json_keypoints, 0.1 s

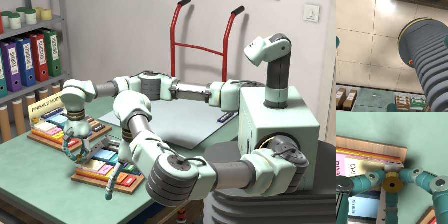R 636 -230 928, 0 0 -100, 71 -71 0, 23, tips 0 -19 146, 17 10 146, -18 10 146. L 428 151 1049, 0 0 -100, 0 -100 0, 142, tips 0 82 147, 71 -41 147, -71 -41 147. Base. Camera 369 1353 1840, -2 -90 -43, -100 3 -1
{"right": {"points": [635.8, -230.2, 1048.0, 620.8, -214.8, 928.0, 651.2, -245.4, 928.0], "thumb": [0.0, -18.6, 146.4], "index": [17.2, 9.8, 146.1], "middle": [-17.7, 9.9, 145.7]}, "left": {"points": [428.2, 150.7, 1169.3, 428.0, 69.7, 1049.2, 427.9, 231.8, 1049.3], "thumb": [0.0, 82.0, 146.6], "index": [71.1, -41.0, 146.5], "middle": [-71.1, -41.0, 146.5]}, "base": [0.0, 0.0, 0.000]}

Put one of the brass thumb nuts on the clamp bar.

{"right": {"points": [635.7, -230.6, 1044.6, 628.2, -218.7, 924.6, 643.3, -242.5, 924.6], "thumb": [0.0, -13.6, 144.4], "index": [10.6, 6.4, 143.2], "middle": [-11.6, 6.4, 142.8]}, "left": {"points": [428.4, 150.7, 1169.2, 428.2, 69.6, 1049.2, 428.1, 231.7, 1049.2]}, "base": [0.1, 0.1, 0.000]}
